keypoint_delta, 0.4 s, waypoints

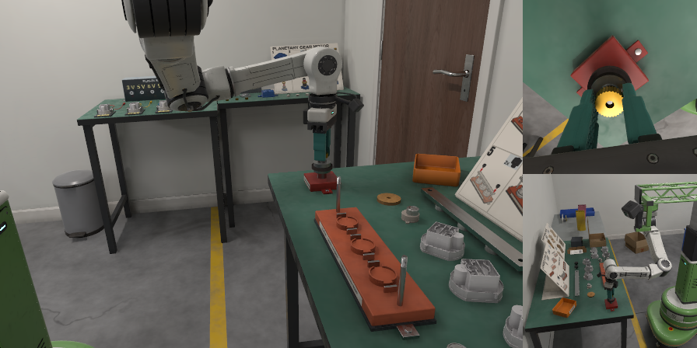R 142 324 969, 0 100 0, -41 0 -91, 29. Base. Camera 411, -2 36 93, 100 4 0

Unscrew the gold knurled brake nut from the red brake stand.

R500499500504501510494501490 B500500500
